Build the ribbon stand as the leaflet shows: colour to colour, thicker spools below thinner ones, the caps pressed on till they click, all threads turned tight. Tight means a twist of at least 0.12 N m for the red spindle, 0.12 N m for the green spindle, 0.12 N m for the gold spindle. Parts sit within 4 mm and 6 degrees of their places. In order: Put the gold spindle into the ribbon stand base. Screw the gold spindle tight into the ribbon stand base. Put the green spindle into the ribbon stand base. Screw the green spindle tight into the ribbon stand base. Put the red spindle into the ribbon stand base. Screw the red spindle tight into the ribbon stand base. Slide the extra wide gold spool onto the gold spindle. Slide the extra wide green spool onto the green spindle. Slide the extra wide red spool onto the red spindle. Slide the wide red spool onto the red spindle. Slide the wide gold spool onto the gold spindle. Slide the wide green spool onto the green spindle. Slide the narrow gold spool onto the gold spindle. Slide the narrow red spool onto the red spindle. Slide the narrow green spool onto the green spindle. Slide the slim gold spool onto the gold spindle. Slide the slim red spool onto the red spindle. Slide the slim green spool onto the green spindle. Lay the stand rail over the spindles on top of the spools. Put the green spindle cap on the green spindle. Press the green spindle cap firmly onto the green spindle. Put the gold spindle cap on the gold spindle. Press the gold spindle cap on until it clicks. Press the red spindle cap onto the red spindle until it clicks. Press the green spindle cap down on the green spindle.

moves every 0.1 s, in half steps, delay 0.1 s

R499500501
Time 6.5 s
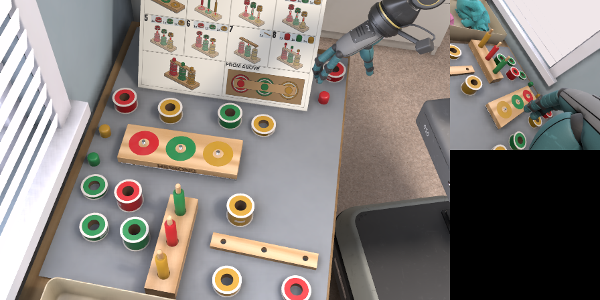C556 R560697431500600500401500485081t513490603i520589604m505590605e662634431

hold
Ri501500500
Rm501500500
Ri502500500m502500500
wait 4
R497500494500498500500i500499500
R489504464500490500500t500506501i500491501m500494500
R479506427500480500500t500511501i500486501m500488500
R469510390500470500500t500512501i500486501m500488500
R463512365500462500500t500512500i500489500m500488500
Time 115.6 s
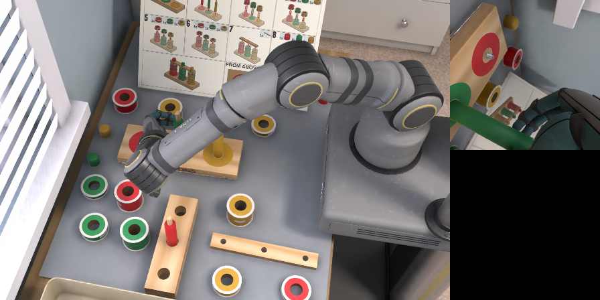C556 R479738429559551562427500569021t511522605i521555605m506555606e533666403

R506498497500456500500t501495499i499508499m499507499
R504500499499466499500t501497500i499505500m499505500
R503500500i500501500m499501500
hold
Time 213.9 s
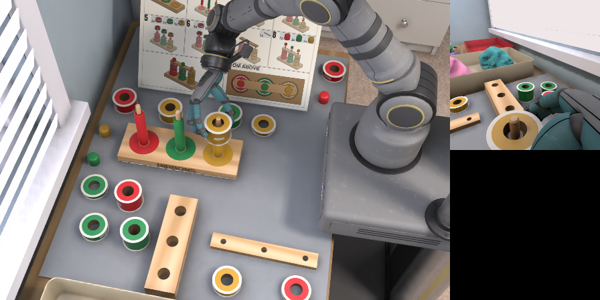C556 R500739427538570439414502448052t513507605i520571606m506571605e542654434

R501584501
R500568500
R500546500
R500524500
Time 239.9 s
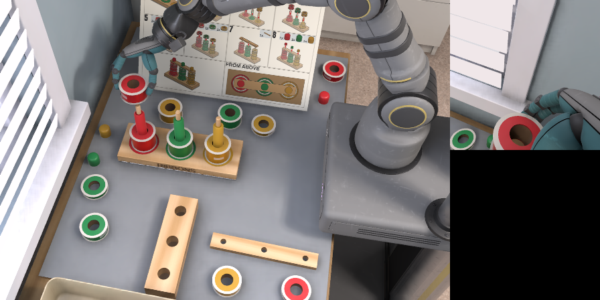C556 R459718435487586451403500525051t512508604i520572606m505572605e555642426

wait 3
R501500501
hold
hold
R501510499503500500500
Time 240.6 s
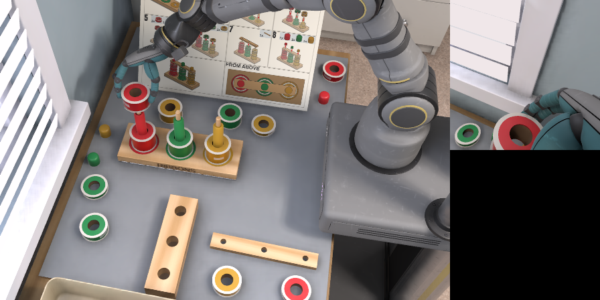C556 R460720435488586451403500524051t512508604i520572606m505572605e554643426

R500522497504500499500
R500536497504500499500
R500544497t501514499m501492499
R500550500
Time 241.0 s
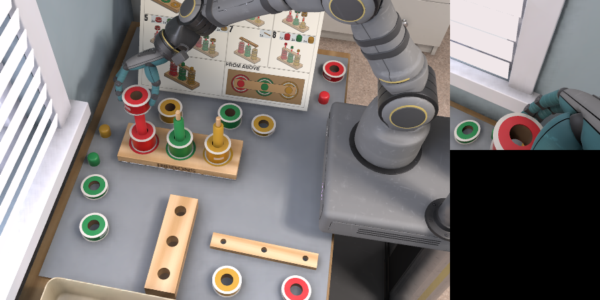C556 R460724434488587453403500524051t512508604i520572606m505572605e552644426

R501554501
R501560501
R500564500
R500568503
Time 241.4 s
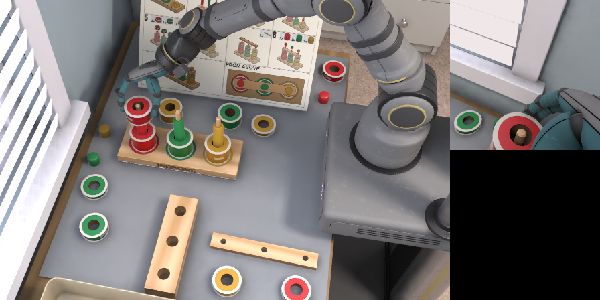C556 R460732434488588453403500524051t513508604i520572606m506572605e549646428

R500566500
R500554500
R500538500
hold
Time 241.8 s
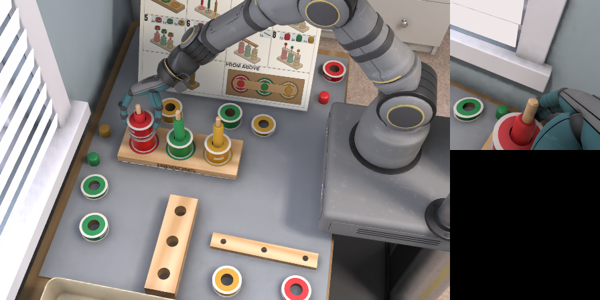C556 R460744434488588453403500524051t513508604i520572606m506572605e544651431

R500508503
Rt502514499i499495500
hold
hold
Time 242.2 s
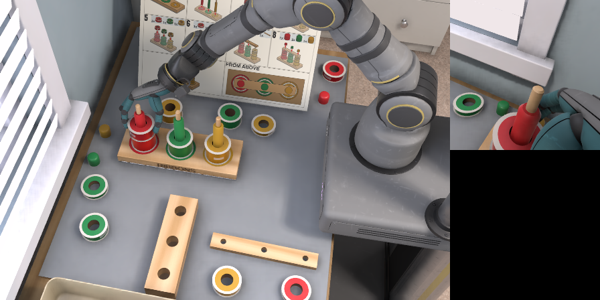C556 R460745434488588453403500524051t513508604i520572606m506572605e543652431

R500502500t500507500i500497500m499496500
Rt499500500i501500500m500499500
Rt499499500i500501500m500501500
Rt499499500i500502500m500502500
R500500500t500498500i500502500m500502500
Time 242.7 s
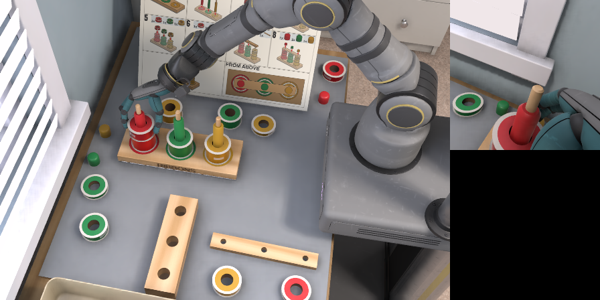C556 R460745434488588453403500524055t513506604i521573606m506574605e543652431

R500494500t500497500i500503500m500503500
R500480500t500491500i500508500m500508500
R500462500t499488500i500511500m500510500
R500440500i499508500
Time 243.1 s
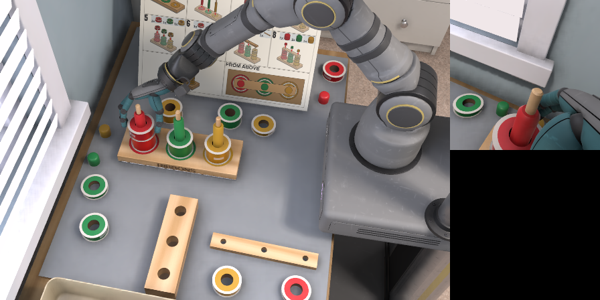C556 R460743434488588453403500524070t513499605i521581606m506581605e544650430

R499418501
R500394503t500499500
R503384506
R516418529500504500500m499500500
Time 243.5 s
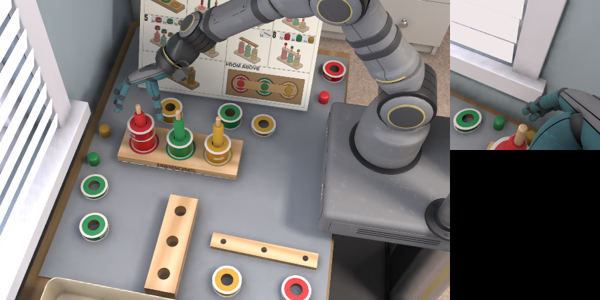C556 R460730434488588453403499524079t512493604i520585606m506585605e549646428

R529470555500506500500
R541532577499510499500
R543572585497510500500
R545598584497510500500
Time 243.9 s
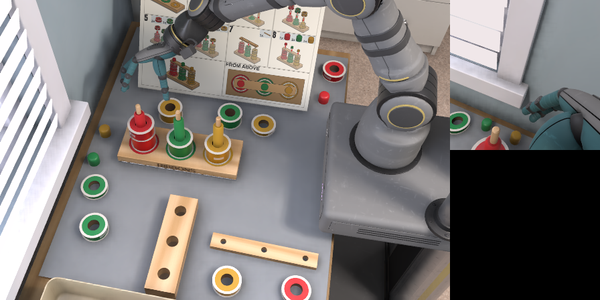C556 R465728445486587453404500528079t513494605i520585606m505585605e553644430

R542608578497510500500e463538545
R538608568497510500500
R532602558500510500500
R521586540500508500500
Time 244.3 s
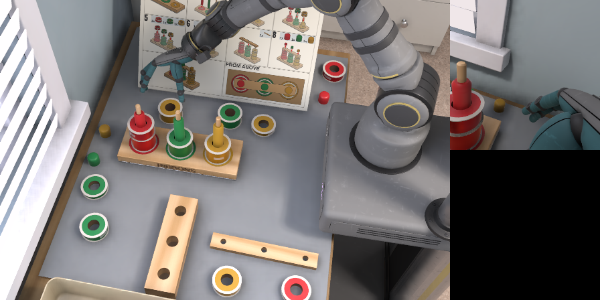C556 R471745457483587453406500534079t513494605i520585606m505585605e547650438

R515568525500506500500
R508542512
hold
R500506503500502500500
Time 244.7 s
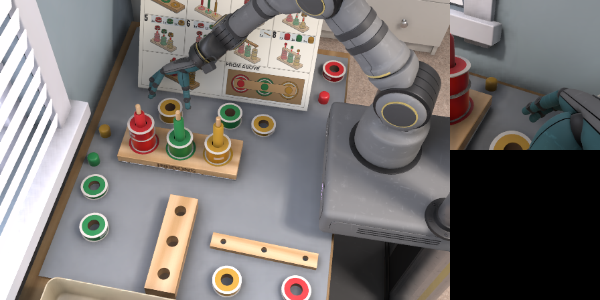C556 R473754460482586453407500536079t513494605i520585606m505585605e544655441

hold
hold
hold
R499516499t500505500i500496500m500494500
R499534499t500511500i500490500m500488500
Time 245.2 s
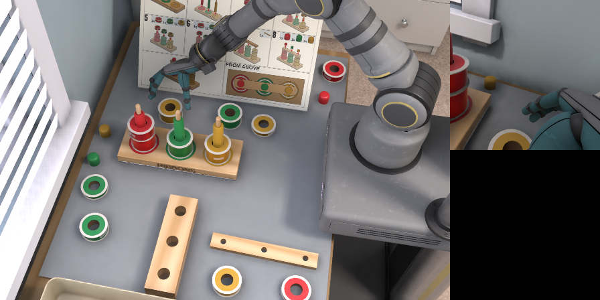C556 R473755460482587453407500536077t513495605i520584606m505584605e544655442

R499544499t500511499i500490499m500488500
R500542500t500509499i500491499m500488500
R500530500t500510500i500490500m500489500
R500520500t500503500i500499500m500499500
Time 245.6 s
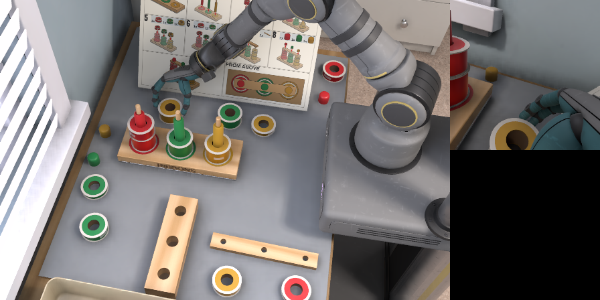C556 R473761460482586453407500537053t513506604i520572605m505571605e541659443

R500512500t500508500i500499500m500498499
Rt500514499i500497500m500496499
Rt500515499i500495500m500494499
Rt500516499i500493500m500492500
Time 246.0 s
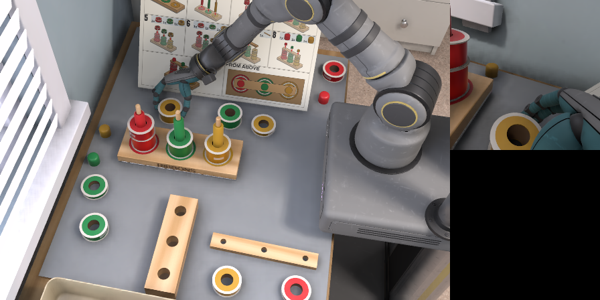C556 R473763460482586453407500536052t513507604i520572605m505571605e541660444

hold
Rm500492499
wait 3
R499500499
R499486499
R501466499
R511438498
R527416494
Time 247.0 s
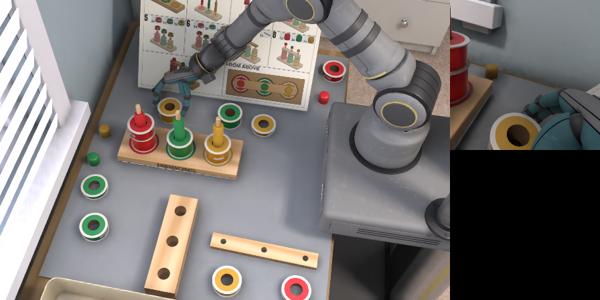C556 R473760460482587453407500537051t513507604i520571605m505571605e543657442

R544398486
R560386477500496500500
R571380465500484500500
R574380454500468500500
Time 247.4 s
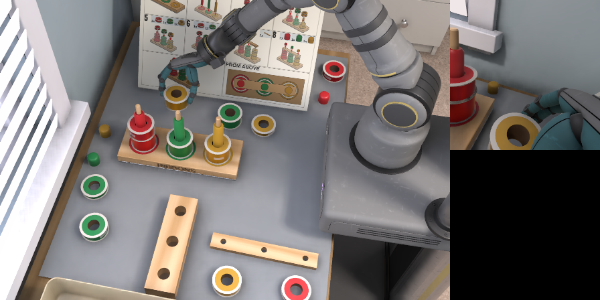C556 R480743457482587454407500536051t513507604i520571605m505571605e555644436

R573386444499450499500
R571392432499438499500
R566400418499432499500
R558410406500430497500
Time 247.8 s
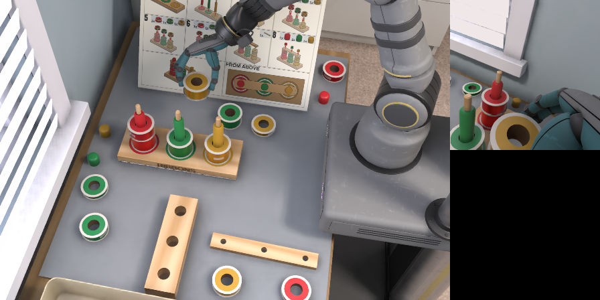C556 R492724448494587451400499510051t513507604i520571605m505571605e569636430

R544442397500432497500
R530476399500438497500
R516514423499448499500
R506534454499460499500
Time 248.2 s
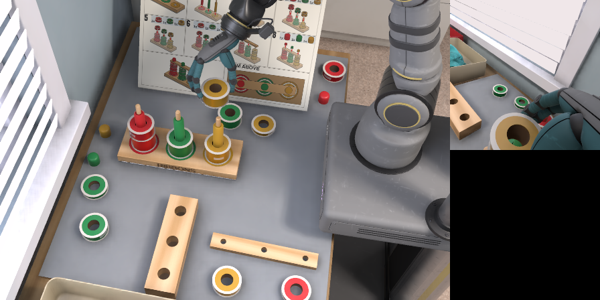C556 R500716431513587453404500473051t513507604i520571605m505571605e573635426

R501532480497476500500
hold
hold
hold
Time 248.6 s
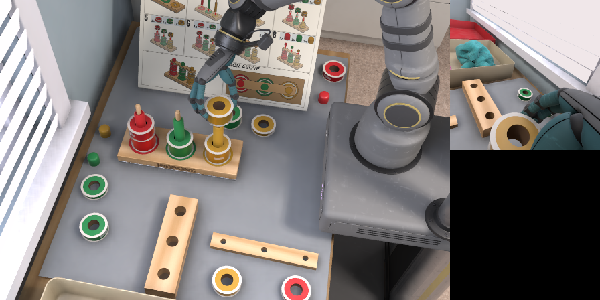C556 R501720427520587454408500460051t513507604i520571605m505571605e569636428

hold
R499512501501500499500
R497524503504500499500
R497536503
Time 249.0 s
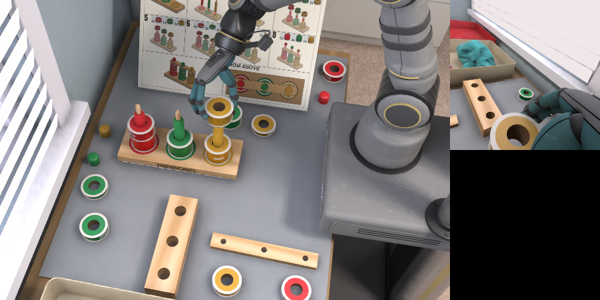C556 R501722427520587455408500460051t513507604i520571605m505571605e568636428

R499542501
R500548500503500500500
R500552500
R499558501
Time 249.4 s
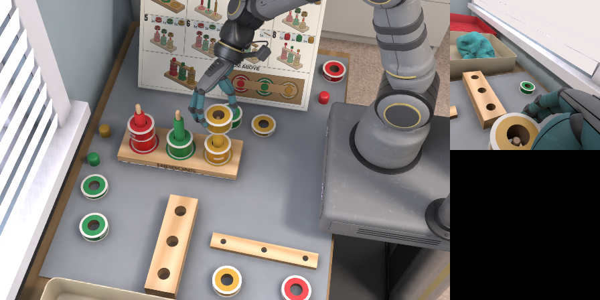C556 R501728427520587456408501460051t513507604i520571605m505571605e565637429

R500564503
R499568501
R500566500
R500554500
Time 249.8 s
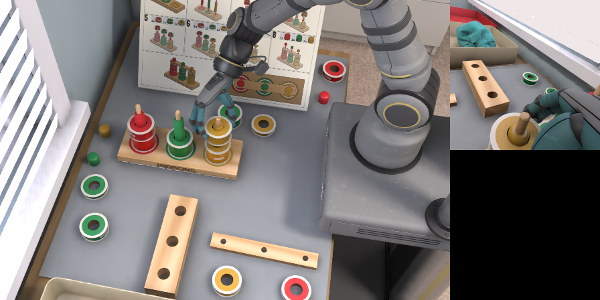C556 R501740427520588456408501460051t513507604i520571605m505571605e557642432

R501538501
hold
R500510500t501515499i498493500
hold
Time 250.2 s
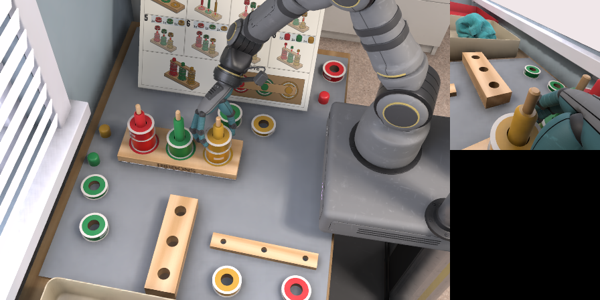C556 R501745427520588456408501460051t513507604i520571605m505571605e554644434

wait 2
Rt500508500i500497500m500496500
Rt499500500i501500500m500500501
Rt500499500i500501500m500501500
Rt500499500i500502500m500502500
R500500500t500498500i499502500m500502500
R500494500t500498500i500503500m500503500
R499478501t500492500i500508500m500508500
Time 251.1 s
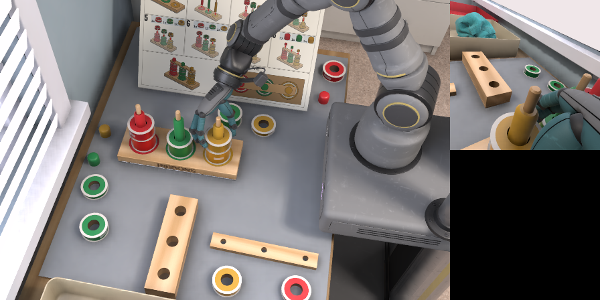C556 R501745427520588456408501460056t513505605i520573606m505573605e554644434

R499458501t500489500i500511500m500511500
R500430500t500491500
R500404500
R500380503500496500500
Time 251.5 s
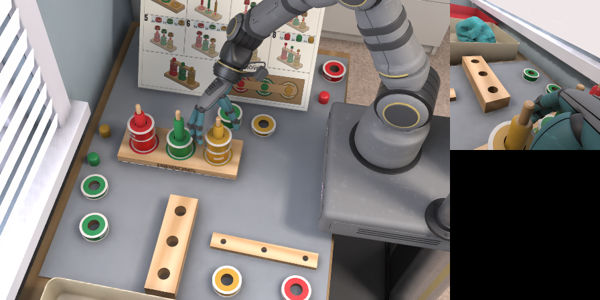C556 R501738427520588457408501460078t513494605i520584606m505584605e560640431

R502370511500488500500
R508394541499468499500
R515434573499448499500
R520486598497434497500
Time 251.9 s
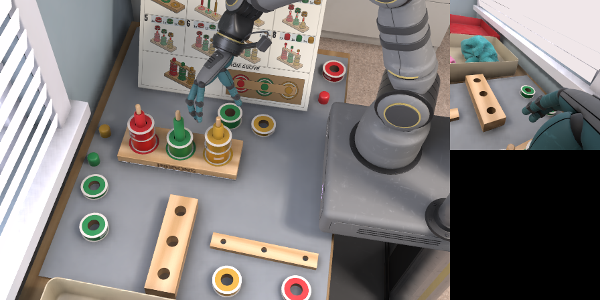C556 R501720429522588458411501454079t513494605i520585606m505584605e567636428

R521528606497428497500
R522562594497428497500
R518586579497428500500e408584557
R515604560497428500500
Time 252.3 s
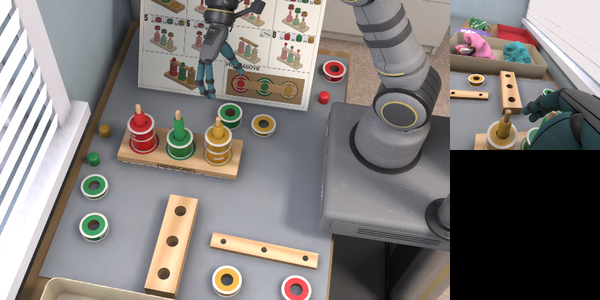C556 R505723447539587471439501421079t513494605i520585606m505585605e551648440

R510614543499428499500
R506618527500428497500
R504616516500432500500
R501600507500442500500
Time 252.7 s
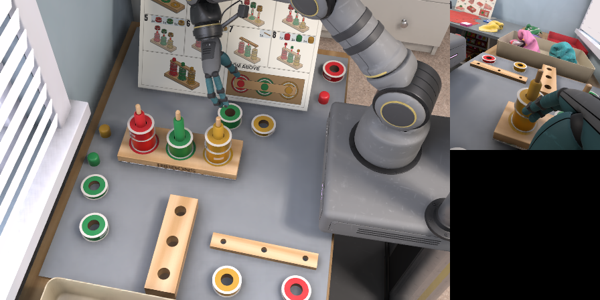C556 R507739455548587486471500404079t513494605i520585606m505585605e541660445

R500580503500454500500
R500548500500470500500
R500524500
hold
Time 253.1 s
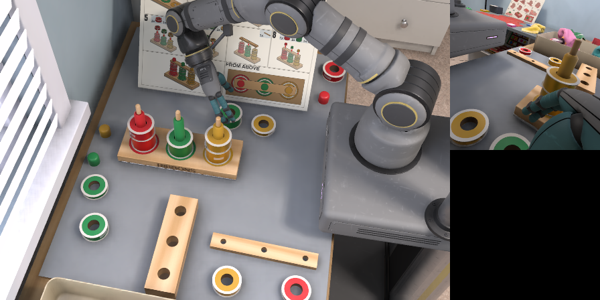C556 R507754456550586500501500400079t513494605i520585606m505585605e534672445

hold
hold
R500516500501502501500t500502500i500498500m500498500
R500534500t500508500i500492500m500492500
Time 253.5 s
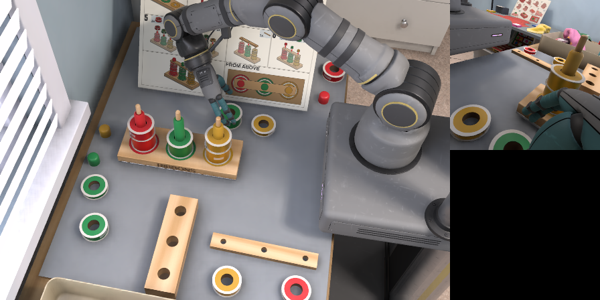C556 R507754456550587501502500400078t513494605i520584606m505584605e534672445

R501544499t500511500i500489500m500488500
R500542500t500511500i500490500m500488500
R500530500t500510500i500490500m500488500
R500520500t499511500i500490500m500490500
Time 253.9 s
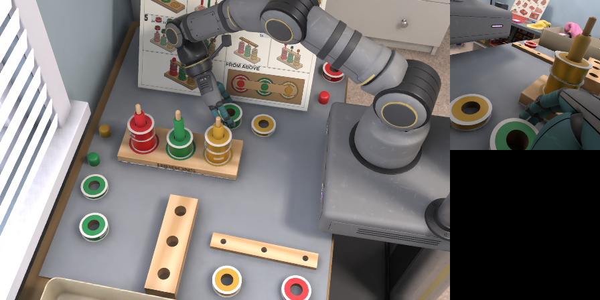C556 R507762456550587501502500400054t513506605i520572606m505572605e533676446

R500510500t499502500i500501500m500499500
Rt499507500i500501500m500498499
Rt499513499i500498500m499496499
Rt500514499i500496500m499494499
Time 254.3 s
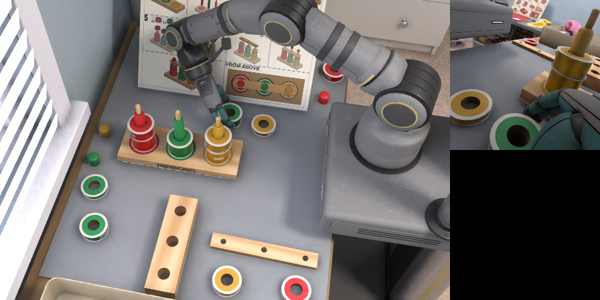C556 R507763456550587501502500400053t513507605i520572606m506572605e533677447

Rt500514499i500494500m499492499
Ri499493499
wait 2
Ri500495500m500492499
R500498500
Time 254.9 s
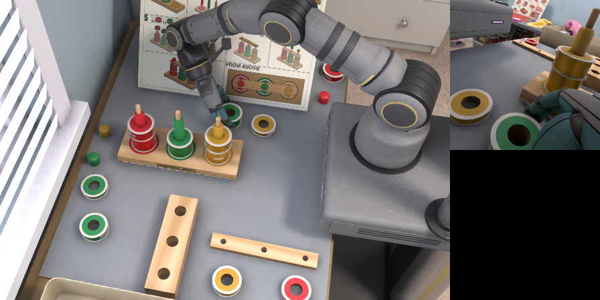C556 R507763456550587501502500400052t514507605i520571605m505571605e533677447

R500484500501502499500
R500464500501506499500
R500438500500518500500
R497416500500528500500
R494392497500542500500e536428492
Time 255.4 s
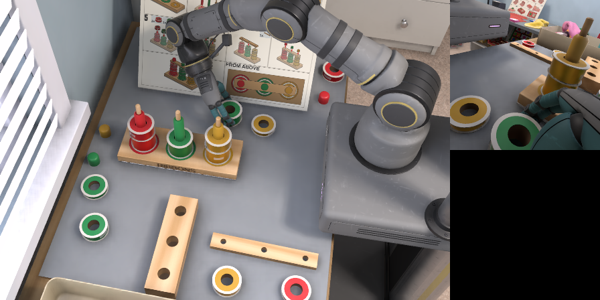C556 R507757456550587499496501400052t514507605i520571605m506571605e535671446

R488374492500550500500e543420485
R479364484500556500500
R470364476497558500500
R455374463497558500500
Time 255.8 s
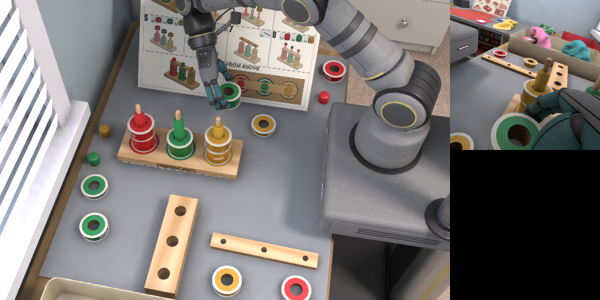C556 R505736453547587486468501405052t514507605i520571605m506571605e543657443

R441386451497554500500
R425410433499540499500
R413434423499524499500
R409466418
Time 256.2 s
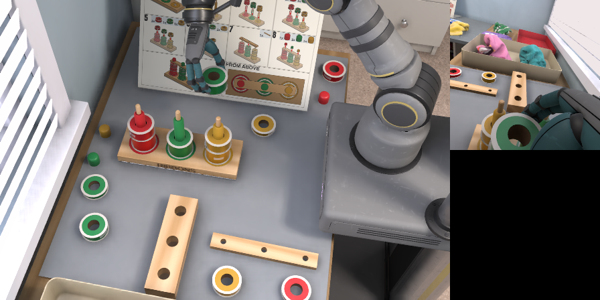C556 R495718444541587472443501418052t514507605i520571605m506571605e547651438

R413494423499504501500
R435520441
R459532462
R480528481
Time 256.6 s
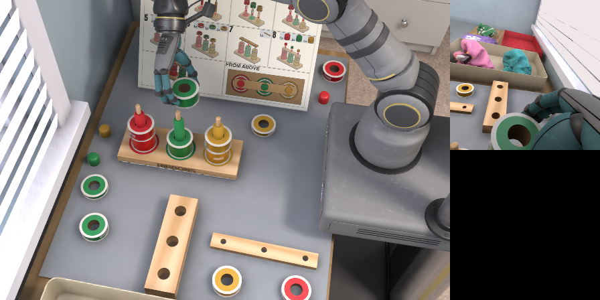C556 R481717432541587471441501419052t514507605i520571605m506571605e542655436

hold
hold
hold
hold
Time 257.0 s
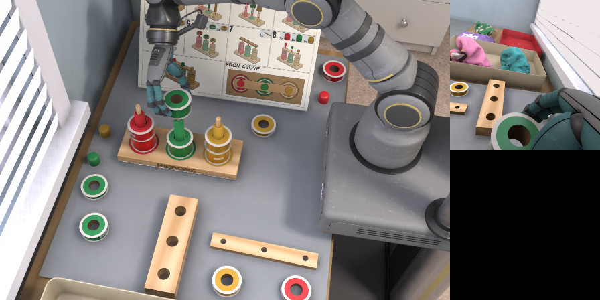C556 R480720431540587471441500419052t514507605i520571605m506571605e541655436

R501512501503500503500
R500524500505500506500
R500536500
R500544500
R500550500
